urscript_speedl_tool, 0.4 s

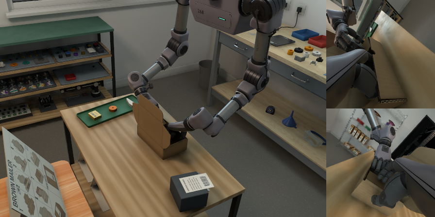R -6 894 1272, 18 94 -31, 53 -35 -77, 44, tips 15 17 124, 23 76 126, 5 76 125, -11 40 66, -27 37 60. L 88 943 1162, -28 94 -18, 63 5 -77, 43, tips 15 -18 124, 23 -76 125, 5 -76 125, -11 -41 66, -27 -38 59. Base. Camera 1742, 2 54 84, 100 -4 0

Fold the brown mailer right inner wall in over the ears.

speedl(in_tool([0.002, 0.000, 0.015, 0.33, -0.22, -0.04]), a=5) # right
rq_move(137) # right
set_thumb([0.000, 0.000, 0.000]) # right
set_index([0.000, 0.000, 0.000]) # right
set_middle([0.000, 0.000, 0.000]) # right
set_ring([0.000, 0.000, 0.000]) # right
set_little([0.000, 0.000, 0.000]) # right
speedl(in_tool([0.000, 0.000, 0.000, 0.00, 0.00, 0.00]), a=5) # left
rq_move(114) # left
set_thumb([0.001, 0.003, 0.000]) # left
set_index([0.000, 0.000, 0.000]) # left
set_middle([0.000, 0.000, 0.000]) # left
set_ring([0.000, 0.000, 0.000]) # left
set_little([0.000, 0.000, 0.000]) # left
set_base([0.000, 0.000, 0.000])
